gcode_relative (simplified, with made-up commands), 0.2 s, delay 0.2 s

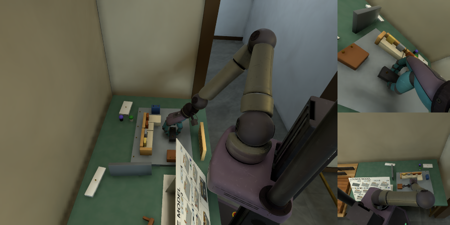R 401 -129 52, 0 0 -100, 89 45 0, 28, tips 15 25 124, 24 68 125, 6 68 125, -10 43 56, -22 42 51. Base. Camera 112 560 889, 31 -67 -68, -89 -45 4

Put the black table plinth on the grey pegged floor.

G91 G1 X1.0 Y0.5 Z-2.6 A0.0 B-0.5 C1.0 S13.5
